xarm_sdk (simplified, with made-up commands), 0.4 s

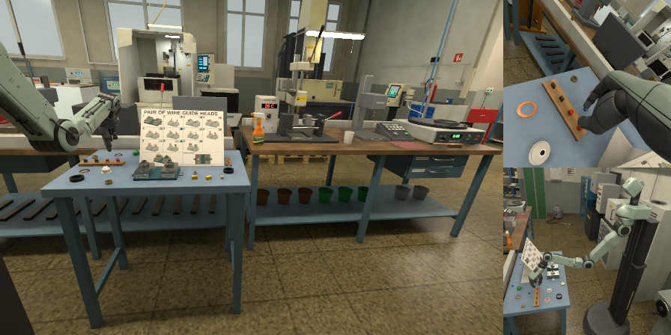R 757 -17 956, -1 0 -100, 92 39 -1, 10, tips 20 35 149, 21 77 150, 8 52 90, -14 48 80. Base. Camera -473 -457 1320, 91 -21 -37, -20 -98 5
arm.set_servo_cartesian([757.4, -17.1, 955.6, -179.3, -0.1, 113.0])
arm.set_gripper_position(76)
arm.move_thumb(19.6, 35.1, 148.6)
arm.move_index(20.8, 76.9, 149.8)
arm.move_middle(8.0, 52.2, 90.0)
arm.move_ring(-13.5, 48.5, 79.7)
base.move(0.0, 0.0, 0.0)

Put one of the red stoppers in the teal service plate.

arm.set_servo_cartesian([763.2, -9.1, 944.1, -180.0, -0.1, 113.5])
arm.set_gripper_position(74)
arm.move_thumb(19.5, 35.1, 148.3)
arm.move_index(20.9, 77.7, 149.6)
arm.move_middle(7.9, 52.4, 90.3)
arm.move_ring(-13.5, 48.5, 79.6)
